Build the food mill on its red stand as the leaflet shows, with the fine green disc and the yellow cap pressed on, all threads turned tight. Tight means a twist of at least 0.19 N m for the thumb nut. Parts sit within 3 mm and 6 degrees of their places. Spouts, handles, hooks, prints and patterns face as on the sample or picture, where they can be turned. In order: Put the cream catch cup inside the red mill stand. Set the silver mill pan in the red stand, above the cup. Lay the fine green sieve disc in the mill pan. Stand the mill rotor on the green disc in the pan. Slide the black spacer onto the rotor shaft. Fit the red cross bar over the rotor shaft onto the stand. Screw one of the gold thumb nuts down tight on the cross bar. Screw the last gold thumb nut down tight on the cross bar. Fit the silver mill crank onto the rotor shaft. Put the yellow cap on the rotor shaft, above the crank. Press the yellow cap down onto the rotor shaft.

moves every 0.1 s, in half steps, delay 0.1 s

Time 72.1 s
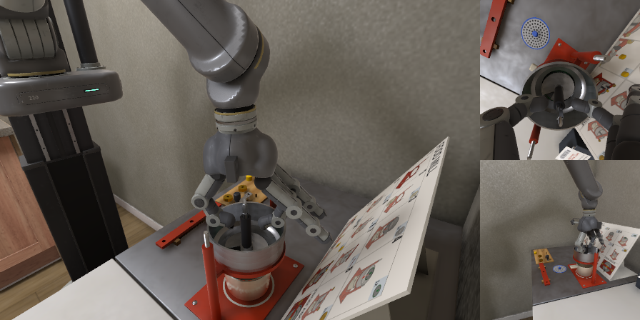C524 R497568338504600500598496482038t500468657i530624658m500530660r470624658e423435366

R498488501r500503497
R498466501i500502498r500503497
R500448500
R500442500
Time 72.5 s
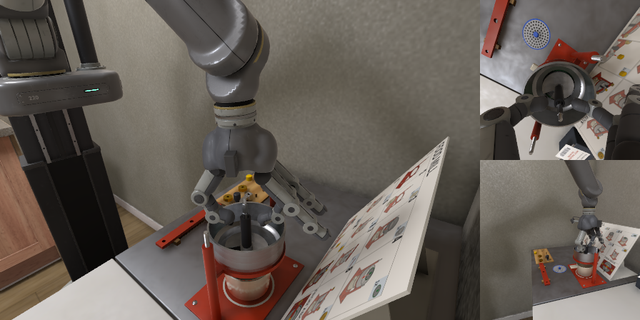C524 R497563338505600500598495482038t500468658i530623659m500530660r470621660e421431367

R500448500i500503497
R500460500r500503497
R500474500
hold
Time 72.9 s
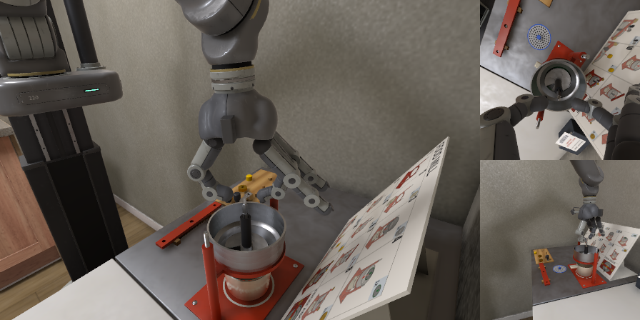C524 R497553338505600500598495482038t500468658i530622659m500530660r470619662e419427369

Rr500503497
R500500500r500503497
Rr500506494
Rt500498502i500502498m500502503r500505495
Rt500486512i500494505m500515513r500498502
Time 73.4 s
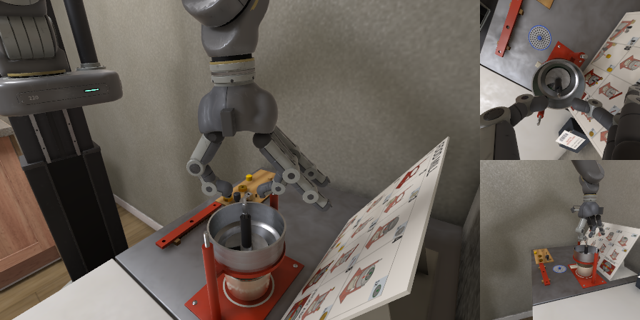C524 R497552338504600500598496482038t500468658i530622659m500530660r470618663e419426369

Rt500466520i500481513m500537520r500491507
Rt500448516i500479514m500546516r500481512
Rt500454507i500477512m500540506r500476513
hold
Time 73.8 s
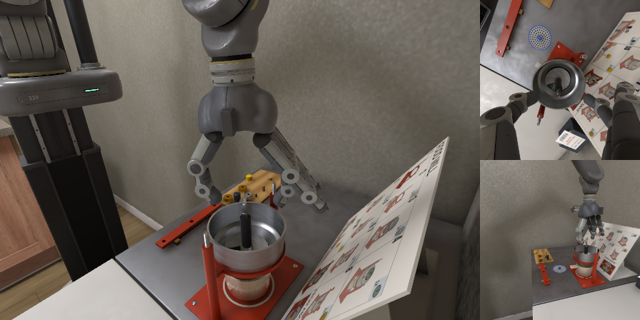C524 R497552338504600500598496482118t500429679i530600675m500571680r470605672e419426369

Rt500486497m500513498r500490504
Rt500494498i500499499
hold
R494492509500502500500t500507500i500491500m500491500r500491500
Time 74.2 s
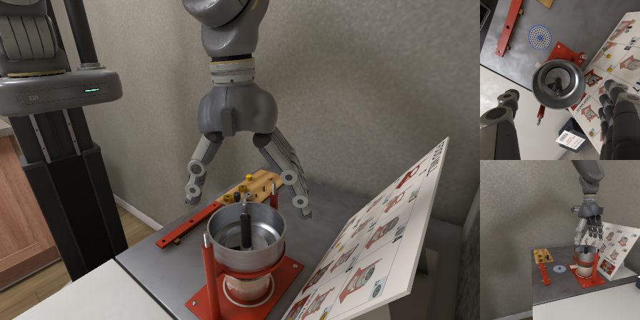C524 R497552338504600500598496482152t500409676i530591678m500590678r470591678e419426369

R482478524500506500500t500512500i500488500m500489500r500487500
R471472536500510500500t500511500i500488500m500490500
R463478546500514500500t500509499i500489499m500490499r500490499
R461488550498514501500t500507499i500489499m500490499r500489499
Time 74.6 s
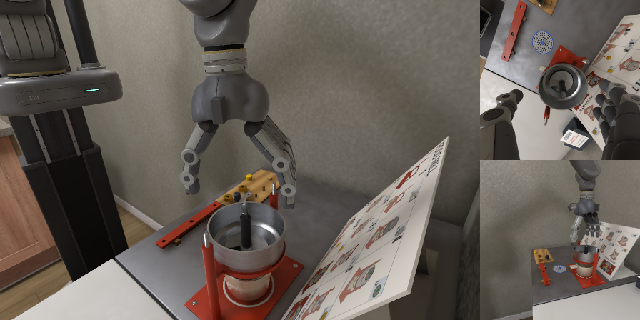C524 R492548344505600499597495477135t500420676i530578678m500578679r470578678e415418374

R459494551500514500500t500507500i500488500m500490500r500489500
R459498551501516502500t500507500i500487500m500489500r500488500
R459504551501516502500t500507500i500487501m500488500r500487500e484474523
R462510551501514502500t500508500i500487500m500489500r500488500
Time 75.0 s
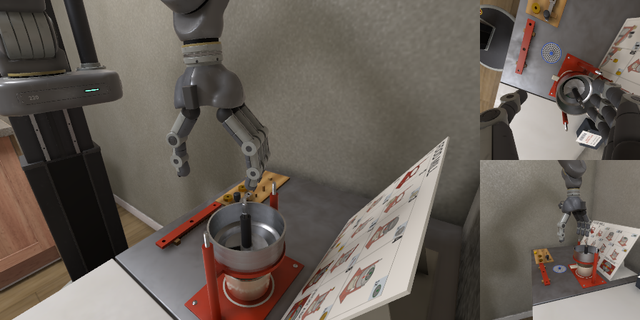C524 R483547355504600498594495465114t500427676i530563678m500565678r470564678e411411381

R461514550501514502500t500508500i500488500m500489500r500488500
R461516550500516500500t500509499i500488500m500488500r500488500
R461522547500514500500t500510500i500488500m500488500r500488500
R465528545501512502500t500511500i500488500m500488500r500488500
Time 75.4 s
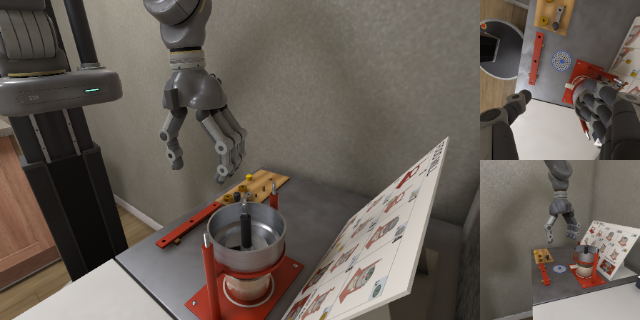C524 R475550366504600498589495455091t500436676i530548678m500551678r470549678e409407386

R466534544501514502500t500511500i500488500m500488500r500488500
R469540540500512500500t500511500i500495500m500488500r500489500
R471544536500510500500t500511500i500495500m500495500r500495500
R475550531500510500500t500512500i500496500m500495500r500496500
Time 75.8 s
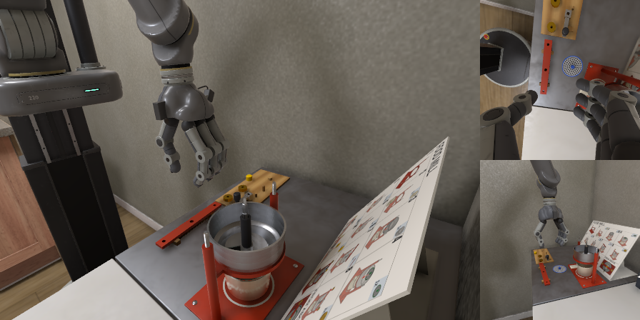C524 R467558375504600498584496447065t500448676i530537678m500537678r470536678e413407390

R480554528500508500500t500512500
R482558524500506500500t500512500i500498500
R485560517500506500500t500503499i500498499m500496499r500497499
R487562513t500503500i500499500m500499500r500499500
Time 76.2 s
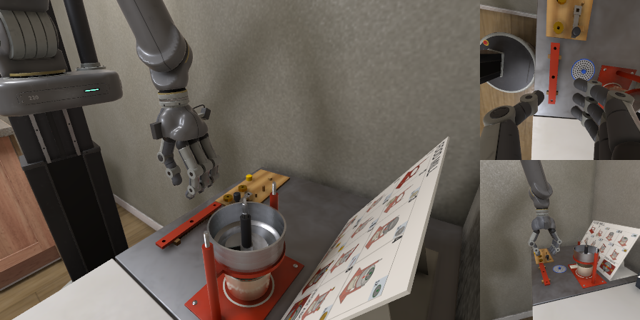C524 R463571381503600497581496442050t500461676i530533678m500534678r470534678e421413391

R492562510500502500500t500504499i500499500m500498500r500498500
R496554508500502500500t500509498i500496499m500497499r500497499
R496544505t500502500i500499500m500499500r500499500
R497528502i500501500m500501500r500502500
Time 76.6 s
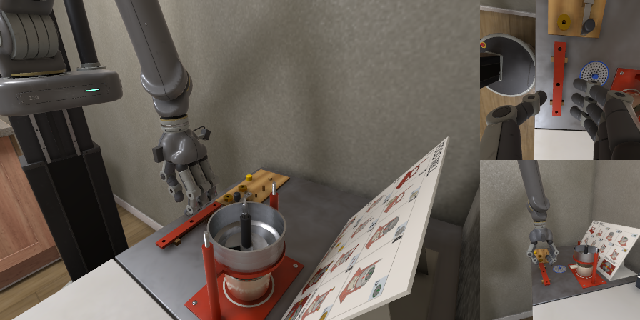C524 R461584383503600498580496440042t500466675i530531677m500531678r470531677e430421391

R498512501t500498501i500503501
R500502500m500502500
hold
hold
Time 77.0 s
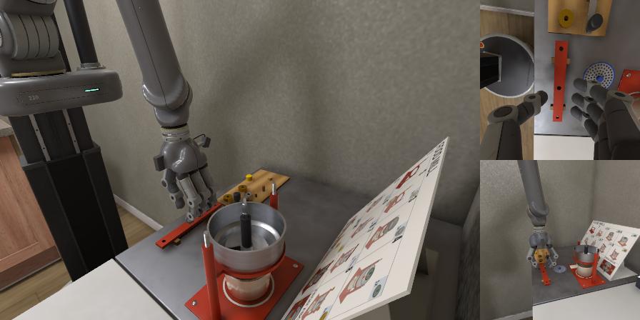C524 R461586383503600498580496440045t500465676i530533678m500533678r470533678e432423392

hold
R499516503500502500500t500504500i500496500m500496500r500496500
R499532503
R500538500
R500538500t500504499r500499500
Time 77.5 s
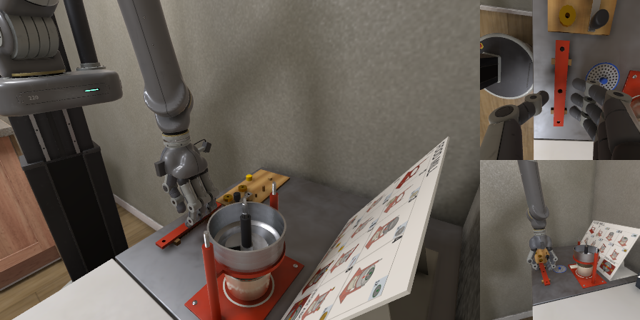C524 R461592383503600498579496439038t500468676i530530678m500530678r470530678e435427392

R497532499t500501500r500499500
R500522500t500505499i500497499m500498500r500498500
R500510500t500500501i500499500m500499500r500499500
R500502500
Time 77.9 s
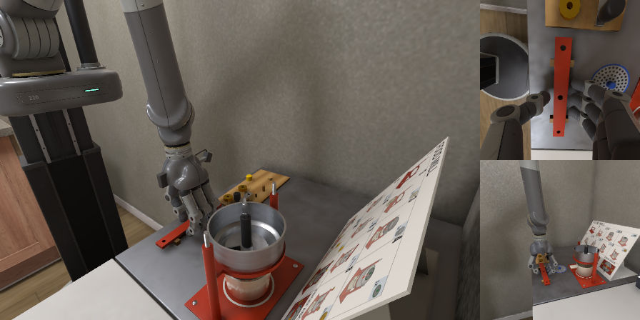C524 R461597383503600498579496439034t500471675i530528678m500528678r470529678e439432391

R500500500i500501500
R500500500t500499500
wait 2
Rt500509499i500492500m500492500r500493500
Rt500511500i500489501m500489501r500489501
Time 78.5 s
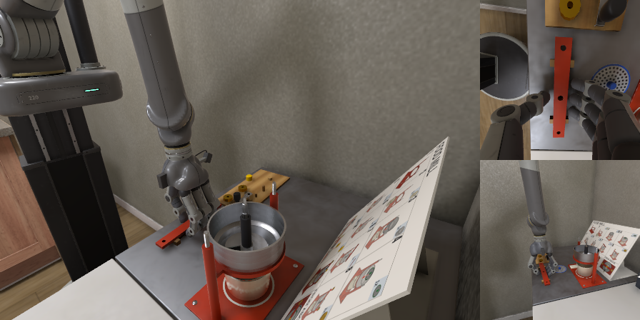C524 R461597383503600498579496439033t500470676i530528678m500527678r470528678e439432392

Rt500508500i500493500m500494500r500493500
Rt500506498i500498499m500498499r500498499
Rt500516493i500494497m500494497r500495497
Rt500525488i500488495m500488495r500489495
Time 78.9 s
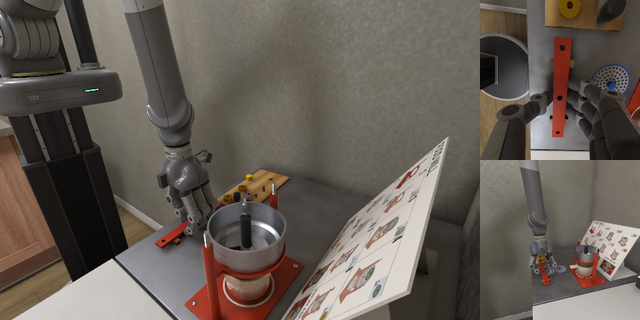C524 R461597383503600498579496439022t500476676i530522678m500522678r470522678e439432392

Rt500525488i500487495m500486495r500487495
Rt500526488i500485494m500484494r500485495
Rt500525489
Ri500485495
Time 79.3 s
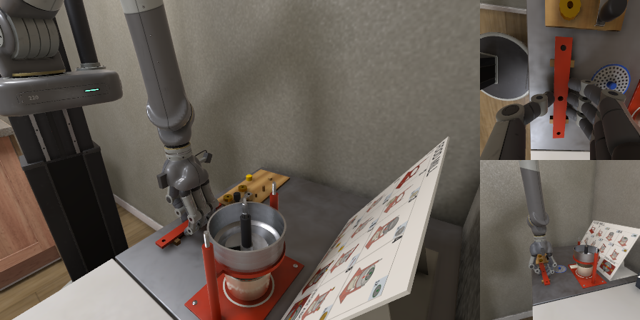C524 R461597383503600498579496439019t500479674i530522677m500522678r470522677e439432392

R500490500
R502472499
R504448495
R508424487
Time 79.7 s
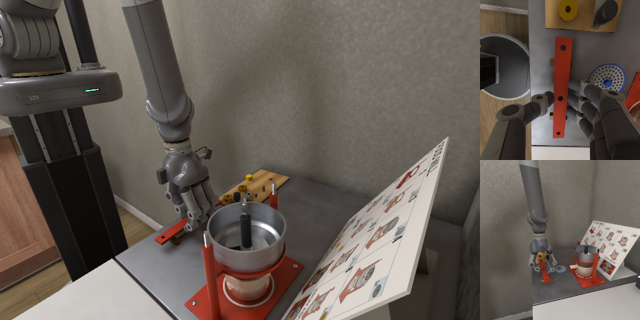C524 R461591383503600497579496439019t500479674i530522677m500522678r470522677e435427392

R516410477
R524404467500502500500
R534404456
R540408448e442464474
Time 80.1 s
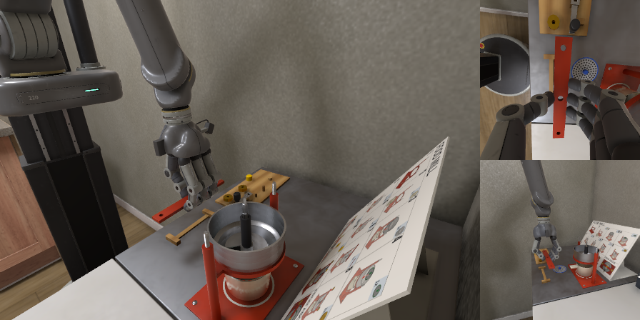C524 R467571376504600497579495439019t500479674i530522677m500522678r470522677e421413389

R546416439501502502500
R551424433
R555432430500502500500
R557440427500504500500
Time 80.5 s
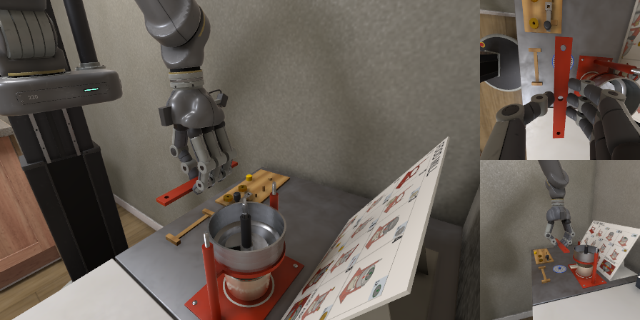C524 R478553362503600497578496438019t500479674i530522677m500522678r470522677e413410384

R559450423
R561460422500502500500
R556474429500502500500
R546492439
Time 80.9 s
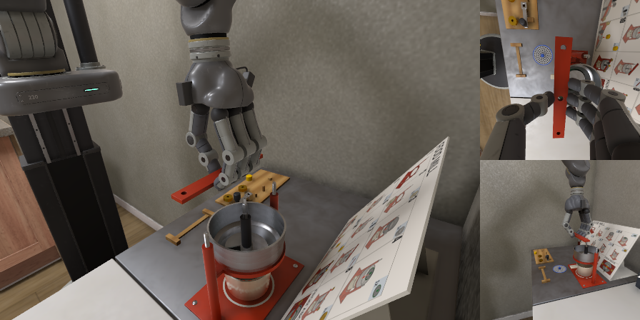C524 R490544345502600498577497436019t500479674i530522677m500522678r470522677e416416379

R534508454499502498500
R521520470
R510520486
hold
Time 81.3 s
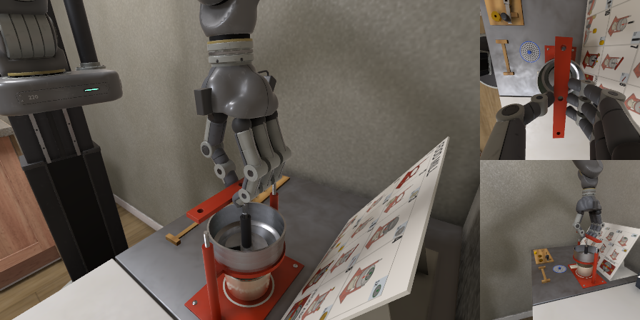C524 R496548338502600498576497435019t500479674i530522677m500522678r470522677e420422375

hold
R500498500
hold
hold
hold
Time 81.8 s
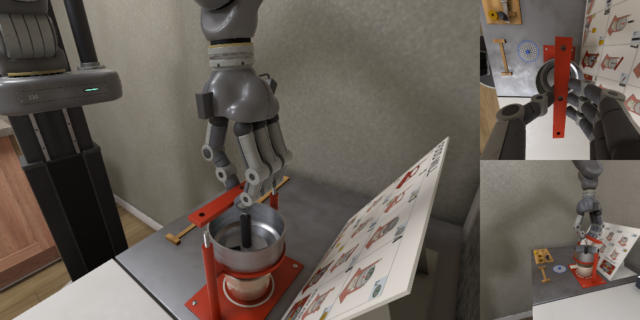C524 R496548338503600497576496435019t500479674i530522677m500522678r470522677e421422375

R501512502498500497500
R502524503
R502524503499500498500
R501518502
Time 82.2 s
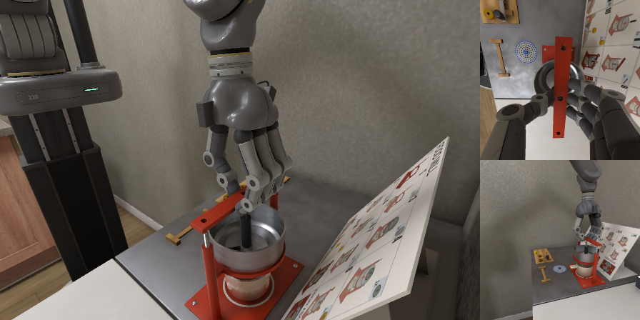C524 R496552338504600496576494435019t500479674i530522677m500522678r470522677e421424374

R500512500
R499508498
R500508500
R500508500
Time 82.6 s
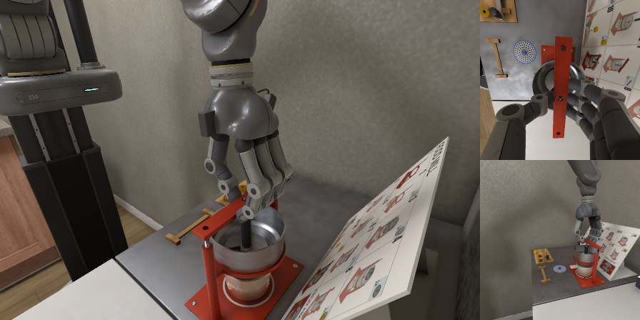C524 R496554338505600496576494435019t500479674i530522677m500522678r470522677e422425374

hold
hold
hold
R498506501499500498500
R498512501
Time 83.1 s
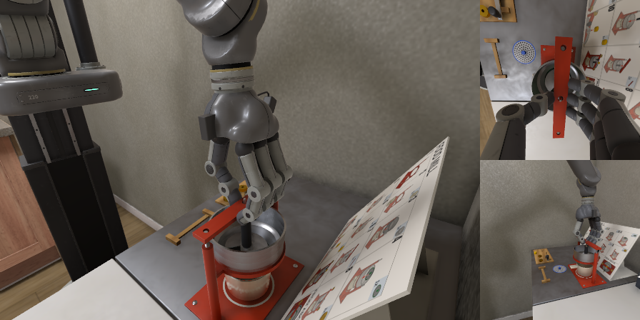C524 R496555338505600496576494435019t500479674i530522677m500522678r470522677e422425374

R500514500
R500512500
R500510500
R500510500
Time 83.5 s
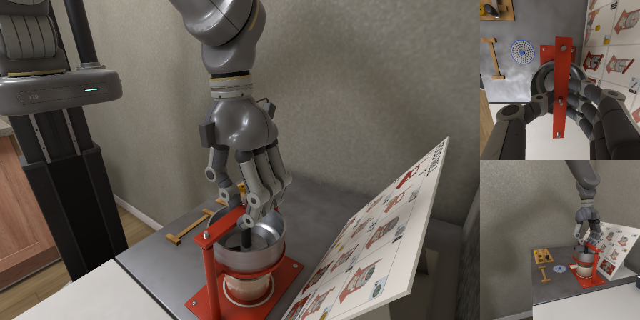C524 R496558338505600496576493435019t500479674i530522677m500522678r470522677e423427373

R501510502
R501508502
R501504502
hold
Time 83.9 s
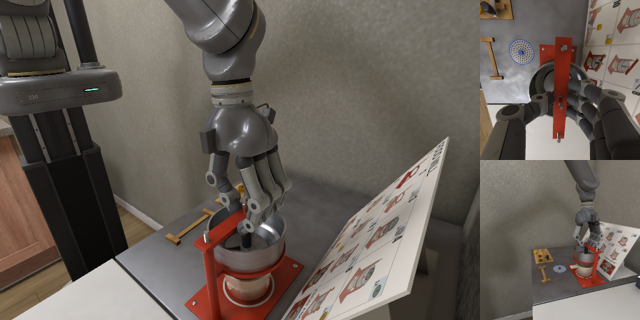C524 R496560338505600496576493435019t500479674i530522678m500522678r470522677e424428373

hold
Rt500519493i500488496m500488496r500488496
Rt500506498i500496499m500496499r500496499
Rt500499500i500501500m500501500r500501500
Rt500498500i500502500m500502500r500502500
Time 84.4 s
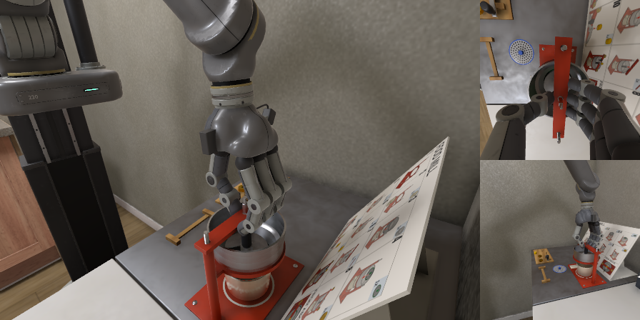C524 R496560338505600496576493435021t500478675i530522678m500522678r470522677e424428373

Rt500497500i500503500m500503500r500503500
R500502500t500496500i500504500m500504500r500504500
Rt500488500i500510500m500510500r500510500
hold
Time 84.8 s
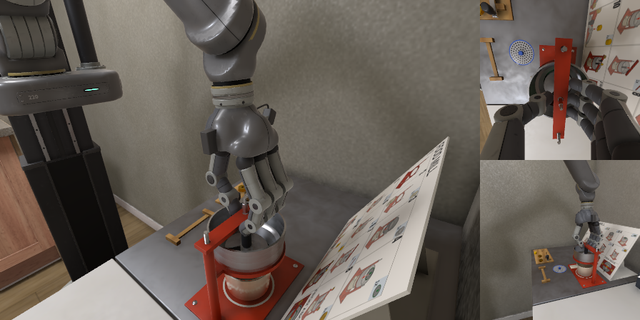C524 R497560339505600496576493436028t500474675i530526678m500526678r470526678e424428373

hold
Rt500496500
hold
hold
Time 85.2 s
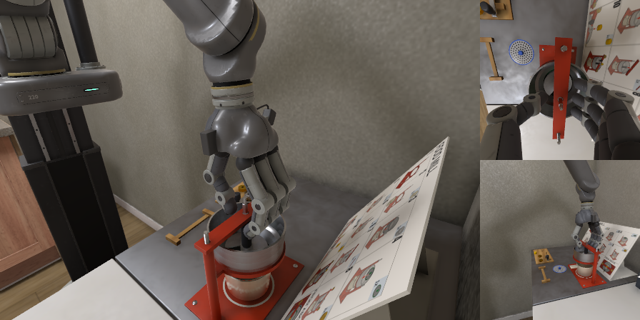C524 R497560338505600496576493435046t500464675i530534678m500534678r470534678e424428373

R498496501
R498474501t500499500
R500450500t500499501r500500501
R499438503500498500500
R499440510500494500500
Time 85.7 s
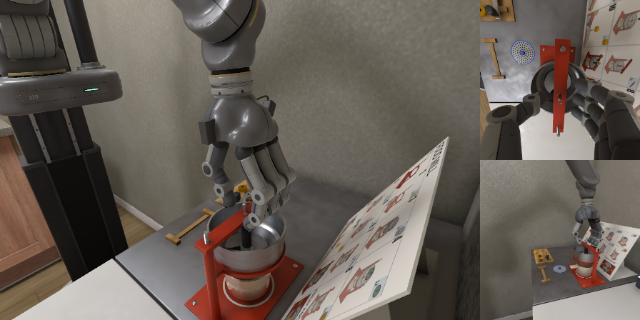C524 R497553339506600496576493436047t500463675i530534678m500534678r470534678e421423375

R499456539501476502500
R498478570501456502500
R498496588501446502500
R498506595501442502500e490486511
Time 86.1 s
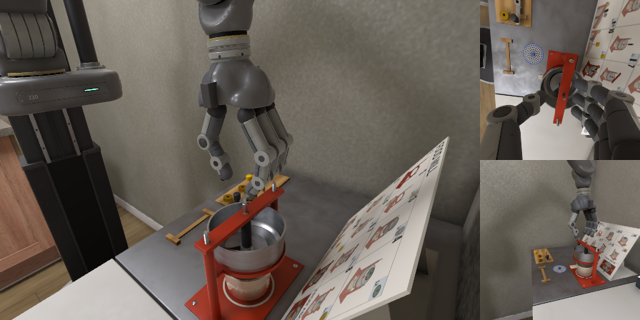C524 R496545349506600497589493455047t500463676i530534678m500534678r470534678e418416379

R498514595501442502500e497492509
R497518593499442503500e503494512
R498522595499440503500
R499526597501440502500
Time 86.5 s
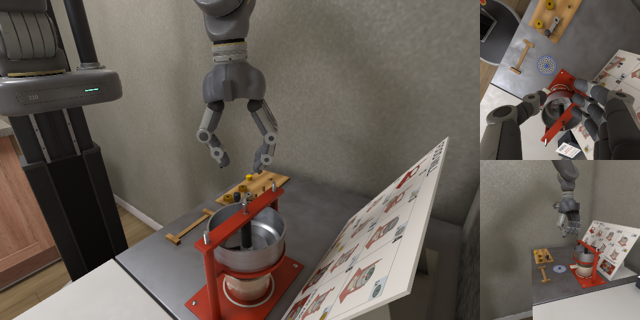C524 R496548370505600499600495499047t500463676i530534678m500534678r470534678e418415382

R498530595501442502500
R498534595500442500500
R499538597500440500500
R498544595501442502500
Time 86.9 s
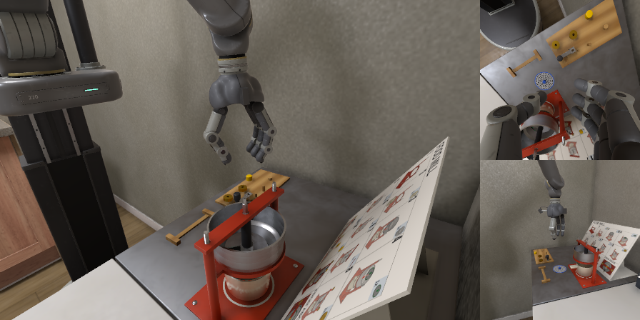C524 R495555392504600501590496543047t500463676i530534678m500534678r470534678e423417385

R497554593501442502500
R498562592500442500500
R497570583500448500500
R498576570500458500500
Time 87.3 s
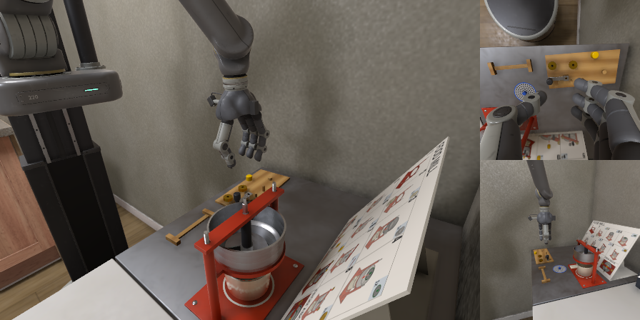C524 R495568412502600503562497578047t500463676i530534678m500534678r470534678e433426390

R499576549500470500500
R499568532500480500500
R498552518499488498500
R499536510501494497500
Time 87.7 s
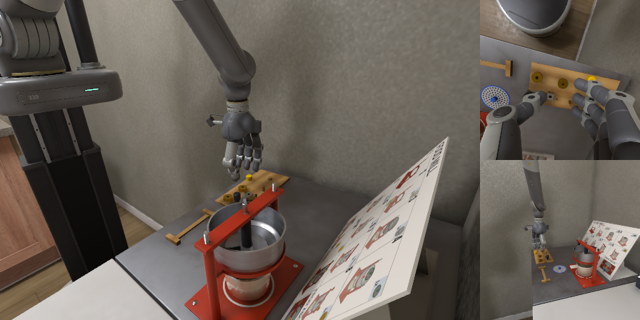C524 R495584422501600503544497590047t500463676i530534678m500534678r470534678e443436394

R499518503
hold
R498500501500500500500
hold
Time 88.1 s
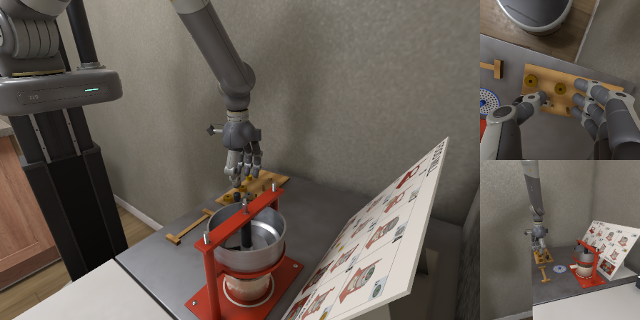C524 R495587423502600503543497590047t500463676i530534678m500534678r470534678e444437394

hold
hold
R500520500t500501500r500499500
R498538501t500508498i500496499m500496499r500495499
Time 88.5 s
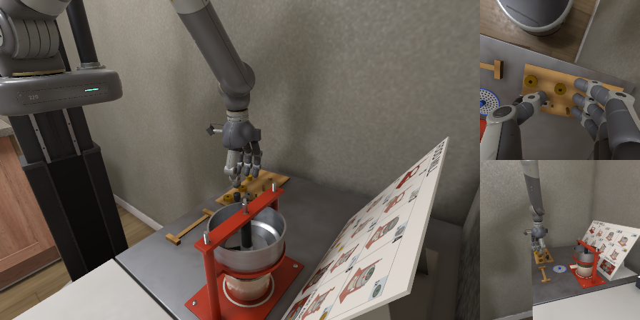C524 R494589423502600503543497590047t500463676i530534678m500534678r470534678e444439394

R500540500t500504500i500497500m500497500r500496500
R502532499t500507499i500496500m500496500r500496499
R500516500t500517495i500491498m500491498r500490497
R498504501t500503500i500499500m500499500r500498500
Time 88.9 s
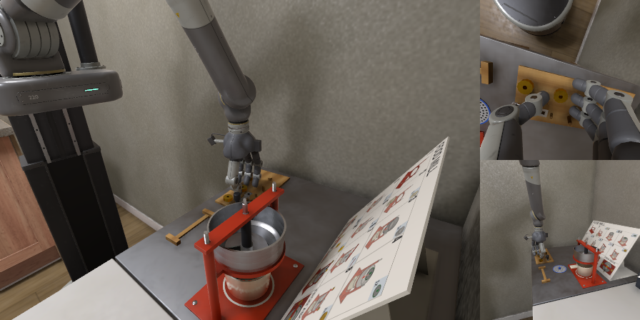C524 R494596423501600503543497590034t500472675i530529677m500529677r470528677e447444395

Rt500496501i500501501m500501501r500502501
hold
hold
Rr500501500
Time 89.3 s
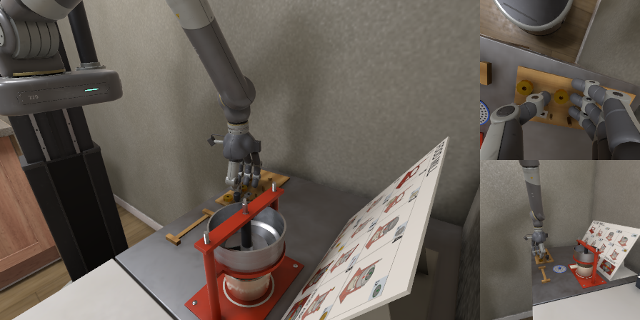C524 R494596423502600503543497590038t500469675i530530678m500530678r470530678e447443395

Rt500503501i500496500m500496500r500496500
Rt500509501i500495500m500495500r500495500
Rt500504500i500495500m500495500r500495500
Rt500506500i500495500m500495500r500495500
Rt500504500i500495500m500495500r500495500
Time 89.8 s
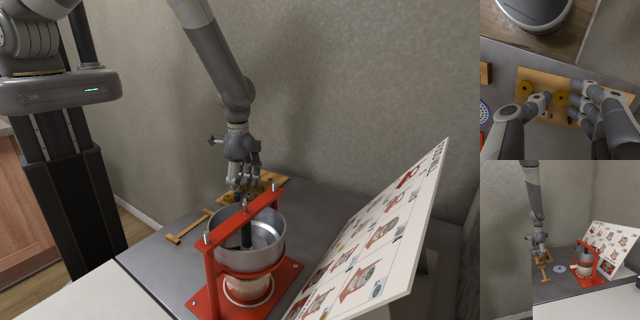C524 R494596423502600503543497590028t500474676i530525678m500525678r470525678e447443395

Rt500503500i500499500m500499500r500499500
Rt500506498i500498499m500498499r500499499
R500502500t500509497i500497499m500496498r500498499
Rt500509497m500494498r500497499
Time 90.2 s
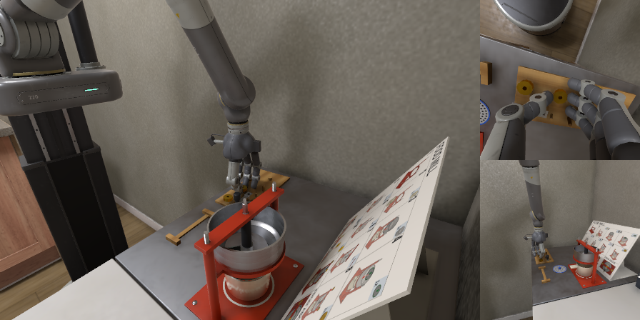C524 R494596423502600503543497590024t500476676i530522678m500524678r470522678e447443395

Rt500508497i500496499m500492498r500496499
Rm500491498
Rt500507498
R500496500500498500500m500490497
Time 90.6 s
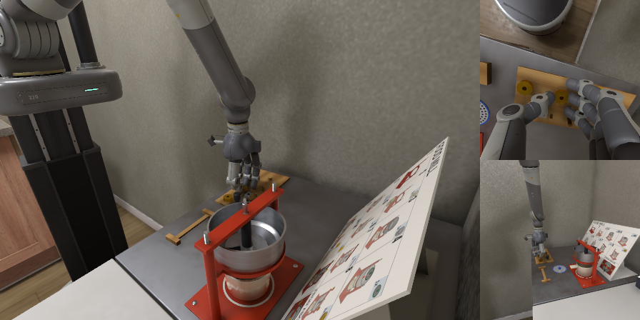C524 R494596423502600503543497590023t500479675i530518677m500525679r470519677e447443395

R499480498r500499500
R499458491500498500500
R496432476500494500500
R495412460500490500500
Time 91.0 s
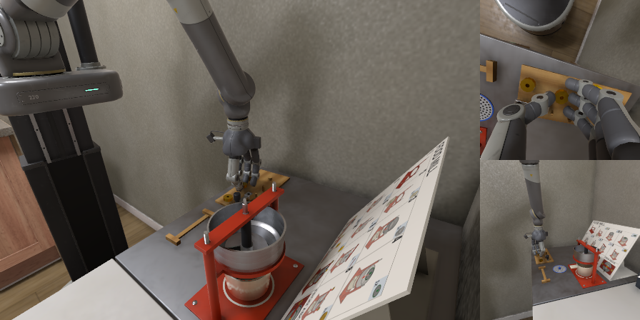C524 R494590422502600503541497591022t500479675i530518677m500525679r470518677e443437393

R493410438501486502500
R489416418501482502500
R490426404501478502500
R490432397500474500500e432474437
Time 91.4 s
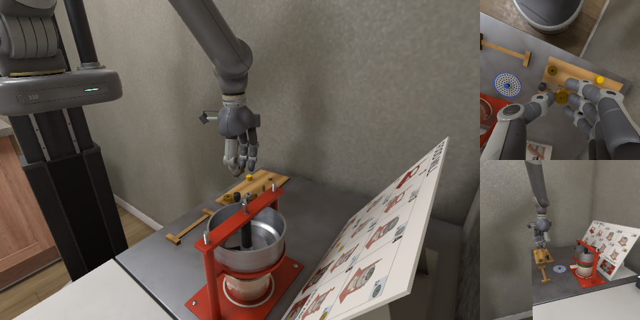C524 R492571407501600503530497595022t500479675i530518677m500525679r470518677e429426381

R489442392500474500500i500499500m500488497r500499500
R487448389501474502500
R489454388499474503500
R487460386498472501500
